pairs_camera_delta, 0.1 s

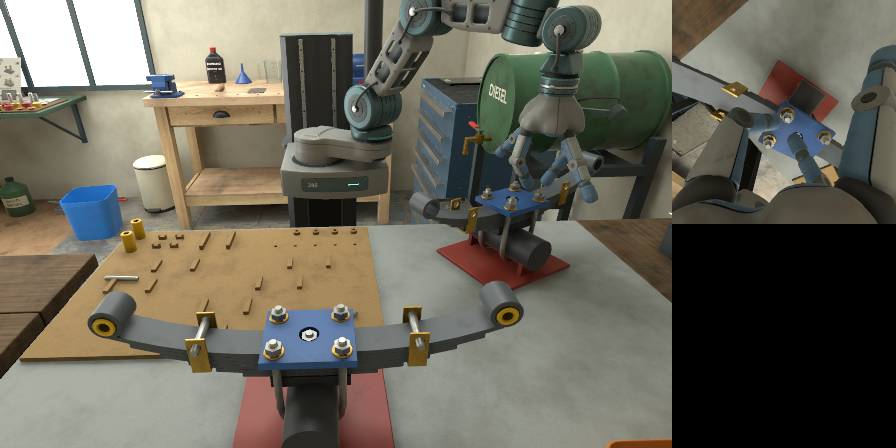R 389 -88 796, 2 88 47, -97 14 -22, 21, tips 0 -20 158, 124 0 138, 0 20 158, -124 0 138. Base. Camera 487, -2 -89 -46

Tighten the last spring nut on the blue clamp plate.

position x=-9 y=-8 z=+15 rotation rx=-0.3 ry=-15.1 rz=-7.9 grip=-1 thumb thumb_x=+0 thumb_y=-1 thumb_z=+0 index index_x=+0 index_y=+0 index_z=+0 middle middle_x=+0 middle_y=+0 middle_z=+0 ring ring_x=+0 ring_y=+0 ring_z=+0 | base forward=+0 left=+0 turn_left=+0.0
